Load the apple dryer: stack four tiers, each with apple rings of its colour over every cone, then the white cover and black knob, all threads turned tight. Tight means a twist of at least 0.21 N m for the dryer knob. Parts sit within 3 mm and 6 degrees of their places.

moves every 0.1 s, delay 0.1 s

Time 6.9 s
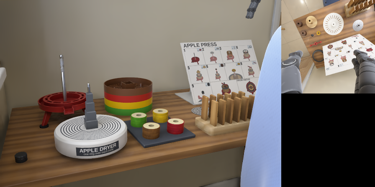C517 R641502562500600500400500503152t500408677i515590678m485590678e687423458

Re514490510
Re514490510
Re514490510
Re513490510
R499499499e512490510
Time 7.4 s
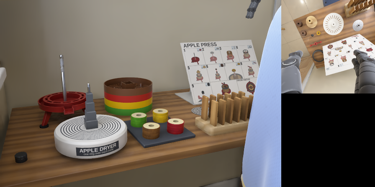C517 R641502562500600500400500503152t500408677i515590678m485590678e695416461

Re511490510
Re511490510
Re511490510
Re510490510
Re509490510
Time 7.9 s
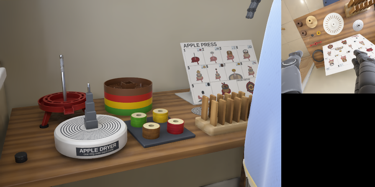C517 R641502562500600500400500503152t500408677i515590678m485590678e701410465

Re509490510
Re509490510
Re508490510
Re508491510
R499498499e507491510
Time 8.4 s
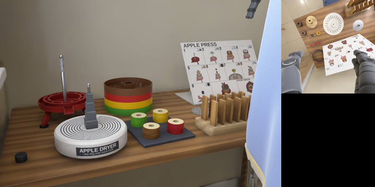C517 R641502562500600500400500503152t500408677i515590678m485590678e705403469

Re507491510
Re506491510
Re506491510
Re506491510
Re506491510
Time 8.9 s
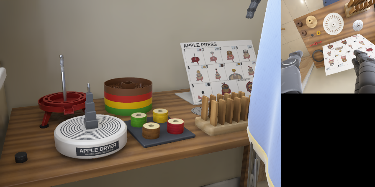C517 R641502562500600500400500503152t500408677i515590678m485590678e709397473

Re505491510
Re504491510
Re504491510
Re504491510
Re504491510
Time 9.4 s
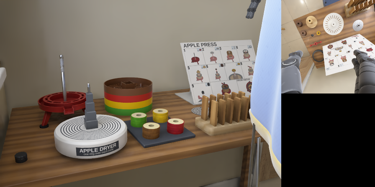C517 R641502562500600500400500503152t500408677i515590678m485590678e711391477

R499498498e504491510
Re503490509
Re503491510
Re503492510
Re503491509
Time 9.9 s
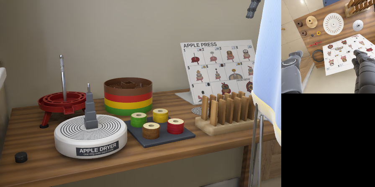C517 R641502562500600500400500503152t500408677i515590678m485590678e713385480

R499498499e502492509
Re501493509
Re501495508
Re501496507
Re501496507
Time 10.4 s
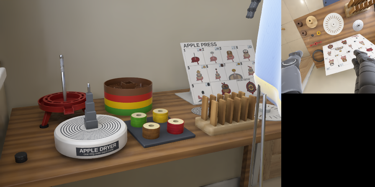C517 R641502562500600500400500503152t500408677i515590678m485590678e714380484

Re500496507
Re500497506
Re500498506
hold
Re500499505
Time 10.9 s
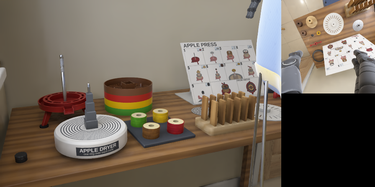C517 R641502562499600500400499503152t500408677i515590678m485590678e715377486

hold
R499497499e499499504
Re499501504
hold
hold
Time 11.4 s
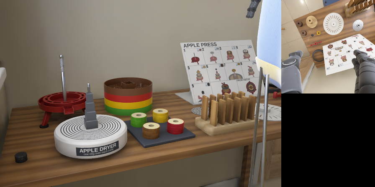C517 R641502562500600500400500503152t500408677i515590678m485590678e715375487

hold
hold
B499501502
B496506510
B492514523
B486523538
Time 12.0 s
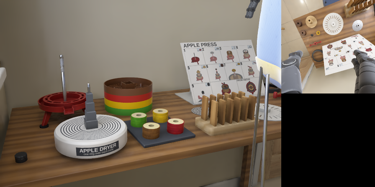C517 R639502562499600500400499502152t500408677i515590678m485590678e713375488

B480531551
B476538562
B473542570
B471544575
B470544576
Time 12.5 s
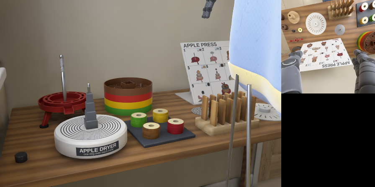C517 R582501553500600500402500482152t500408677i515590678m485590678e670375495

B471543573
B474540567
B478535558
B483528547
B488520533
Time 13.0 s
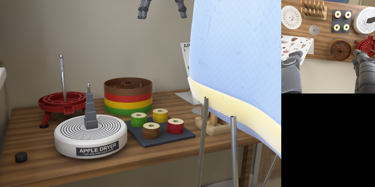C517 R516501525500600500409500458152t500408677i515590678m485590678e615375491

B493510518
hold
hold
hold
hold
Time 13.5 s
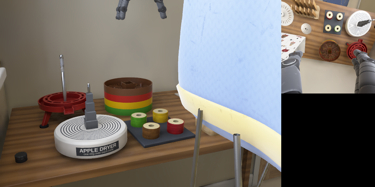C517 R501502517500600500412500453152t500408677i515590678m485590678e602375488

hold
R495501489t500505500i500495500m500495500e499511507
R492506482t500512500i500488500m500488500e498520512
R488511472498501499500e488520511
R482514464496502498500t500510499i500490499m500490499e478515506
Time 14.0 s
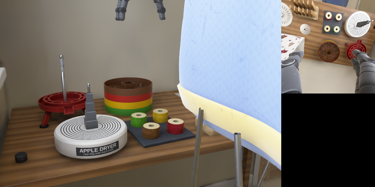C517 R499503513500600500412499453148t500414677i515585679m485585679e602378490

R478515457495502497500t500508499i500489499m500489499
R477517454495502497500t500507500i500489500m500489500
R477517454494502497500t500506500i500488500m500488500
R477517454494502497500t500506500i500494500m500494500e470516503
R478517455494502497500t500507500i500495500m500495500e469516501
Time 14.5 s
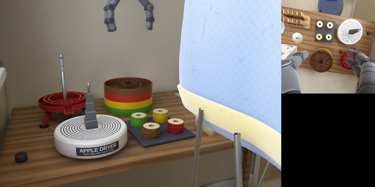C517 R489512492504600491410500456117t500427677i515567678m485567678e588386492

R477517454494502498500t500508500i500496500m500496500e470518501
R477518454494502498500t500499500
R478517454494502498500t500507501i500490500m500490500
R478517455494503497500t500503500i500499500m500499500
R477518455494503497500t500502500i500499500m500499500e469523499
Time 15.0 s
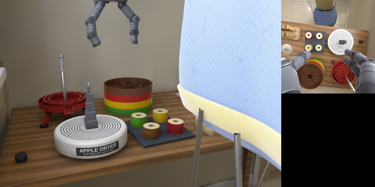C517 R477521468509598481409500459104t500434677i515560678m485560678e572394492

R477518454494502498500t500501499i500504500m500504500e469523498
R478517454494502498500e471524498
R480516457495502498500
R482514463496502499500
R486510473
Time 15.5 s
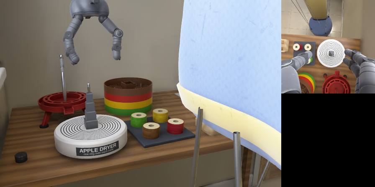C517 R466531445513595471407501463100t500438676i515560678m485560678e556406491

R491506482
R496502491499500500500
hold
R500499498
hold
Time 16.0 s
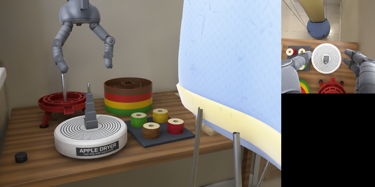C517 R461534437513594468407501464100t500438676i515560678m485560678e550411490

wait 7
R499498497
hold
hold
hold
R501501507t500509500i500492500m500492500
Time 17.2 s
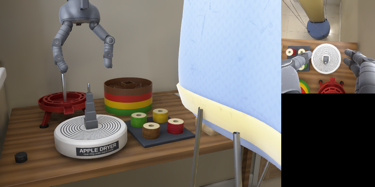C517 R461534436513594468407501464100t500438676i515560678m485560678e550411490

R503504517t500513500i500488500m500488500
R507508530i500488500m500488500e509501505
R509510539i500488500m500488500e512501506
R510511546t500503500i500495500m500495500e513503507
R510512548t500504500i500495500m500495500e511505507
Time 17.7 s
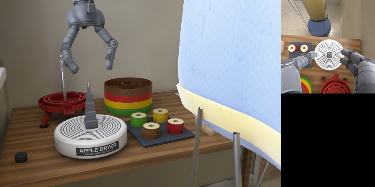C517 R464537448513594468407500464075t500450676i515548678m485548678e554411492

R510512549t500504500i500497500m500497500e509504506
R510512549t500502500i500498500m500498500e507505505
R511512548t500509499i500493499m500493499e507506505
R511512548501500500500t500503500i500498500m500498500e504507504
R511512549t500509499i500493499m500493499e502507503
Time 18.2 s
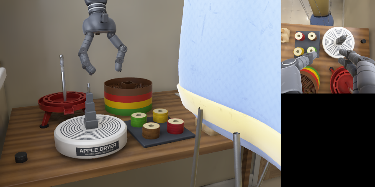C517 R470544475513594467407500464065t500455676i515542678m485542678e560413495

R510512549t500497501i500502501m500502501e499508502
R510512549e496510501
R510512549501501500500e498518504
R510512549t500498500i500502500m500502500e498523505
R511512549
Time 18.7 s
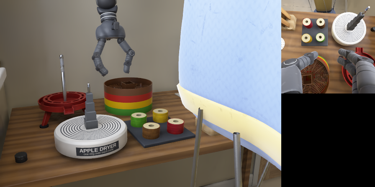C517 R475551501512594468407500464062t500456677i515541678m485541678e561418497

R511513548
R509512547e487523499
R509511543e485529499
R508509539
R506507527
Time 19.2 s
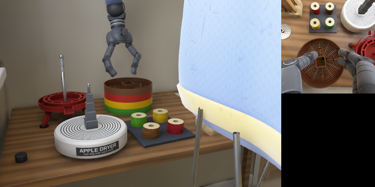C517 R481558527512594468406500465064t500456677i515542678m485542678e557428498

R503503516
R501501506501500500500
hold
hold
hold
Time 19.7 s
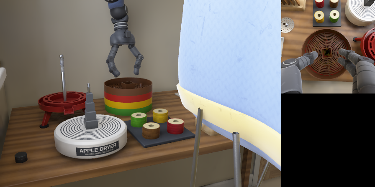C517 R483561537512594468406500465064t500456677i515542678m485542678e554433497

hold
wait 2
R502506498500495500500t500501500i500499500m500499500
R504513498500490500500t500507499i500494499m500494499
R503519497500488500500t500503500i500496500m500496500
R501519498500489500500t500506499i500495499m500495499
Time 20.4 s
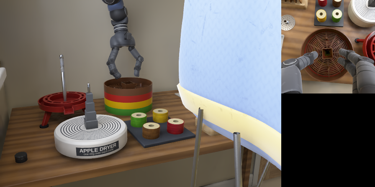C517 R484564536514594469409500458061t500457676i515541678m485541678e552434496

R500518498t500514497i500489498m500489498e487524496
R500515499501498500500t500504500i500497500m500497500e492524498
R501509499t500497501i500502501m500502501
Rt500491502
Rt500495501
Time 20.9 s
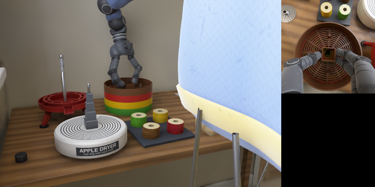C517 R484573537517594471414500449046t500466676i515534678m485534678e548441495

Rm500503500
Rt500504500i500496500m500496500
Rt500505500i500495500
Rt500505500i500495500
Rt500505500i500495500m500495500
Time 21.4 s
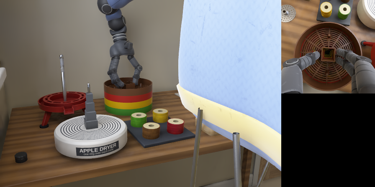C517 R484573536517594471414500449049t500463677i515535678m485535678e548441495

Rt500505500i500495500m500495500
Rt500505500i500495500m500495500
Rt500501500i500499500m500500501
Rt500505499i500497499m500497499
Rt500509497i500493498m500494498
Rt500513496i500490497m500491497
R500498498
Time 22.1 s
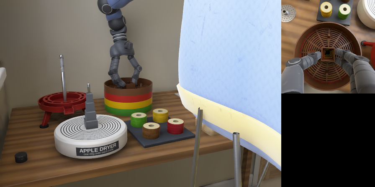C517 R484573536517594471414500449039t500469677i515530678m485530678e548441495

R500490498m500491498
R500481496i500490498
R498470489
R496464480500501500500
R492462469499502500500
